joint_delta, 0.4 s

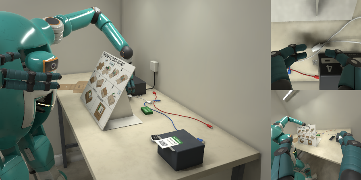R joints 22 42 40 109 -57 94 -112, 364 -309 361, 26 96 -9, 92 -28 -27, 126, tips 0 -75 146, 12 74 147, -12 74 147. L joints 75 101 -102 112 87 -50 -25, 328 486 28, 4 4 -100, -61 79 1, 44, tips 0 31 130, 12 -30 131, -12 -30 131. Torso joints 481. Base. Camera 753 -762 497, -28 90 -32, 95 30 1

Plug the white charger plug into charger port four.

L485472495481482498438498t500499500i500500500m500500500 B500500500
